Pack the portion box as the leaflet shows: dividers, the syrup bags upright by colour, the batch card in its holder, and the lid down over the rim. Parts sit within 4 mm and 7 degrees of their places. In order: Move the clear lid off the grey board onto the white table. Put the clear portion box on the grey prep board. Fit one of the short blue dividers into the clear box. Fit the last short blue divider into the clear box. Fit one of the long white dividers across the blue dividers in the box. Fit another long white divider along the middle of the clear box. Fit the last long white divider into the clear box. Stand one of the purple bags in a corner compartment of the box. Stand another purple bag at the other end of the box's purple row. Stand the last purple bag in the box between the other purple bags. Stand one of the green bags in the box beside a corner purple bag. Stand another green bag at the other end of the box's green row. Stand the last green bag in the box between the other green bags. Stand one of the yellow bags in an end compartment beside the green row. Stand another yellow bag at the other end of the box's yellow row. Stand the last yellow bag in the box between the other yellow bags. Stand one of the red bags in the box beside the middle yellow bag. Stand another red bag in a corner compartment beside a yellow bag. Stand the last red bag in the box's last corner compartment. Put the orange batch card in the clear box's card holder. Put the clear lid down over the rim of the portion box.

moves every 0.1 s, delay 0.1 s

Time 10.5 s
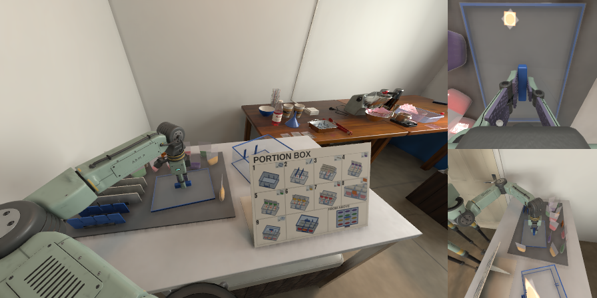C537 R455625357500600500524500403016e410568278

hold
hold
R500490500e501490498
R499478499
R498462496500501500500
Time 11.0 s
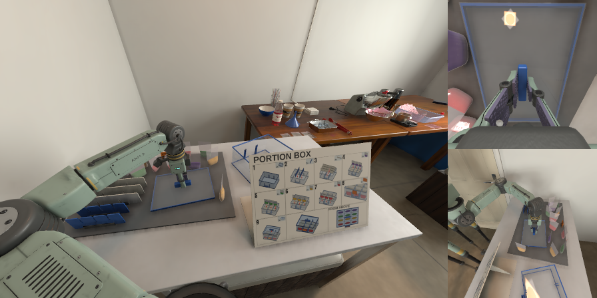C537 R455622357500600500524500403016e410566278

R494455490500502500500
R486464475500502500500e494484473
R478481460500502500500e489492458
R473494452500502500500e487501448
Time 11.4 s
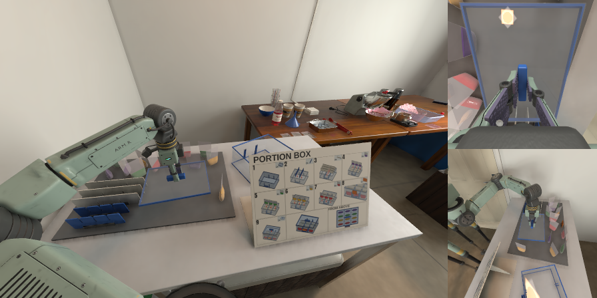C537 R451607349500600501521501402016e410559272

R472499450499502500500e489506446
R472501450499502500500e492508445
R472501450499502500500e495510443
R472500449e502499440
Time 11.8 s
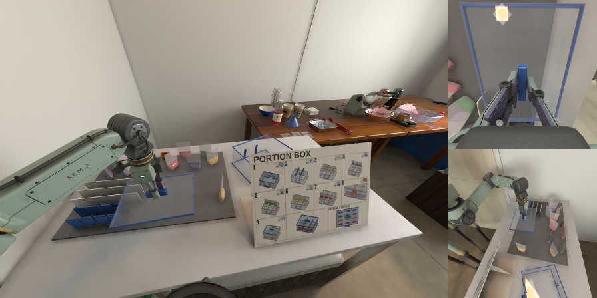C537 R439606329500600501518501402016e405561249

R473500451499502500500e508492439
R472500450e511498440
R472500450499502500500e513506442
R472500450e521495442
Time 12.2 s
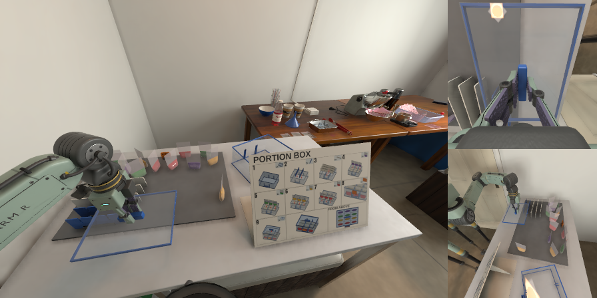C537 R427607307500600501516501401016e407561223

R473503452499502500500e523497447
R476515457e520510454
R481529467e514522466
R489540481e507525481
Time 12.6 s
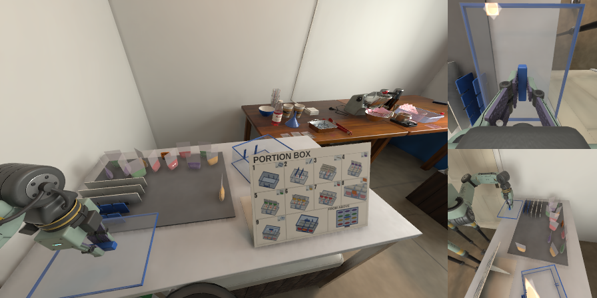C537 R416611288500600501514501401016e416563201

R496541494e501522493
R500532500e499515498
R500520501500501500518e499509500
R501508500
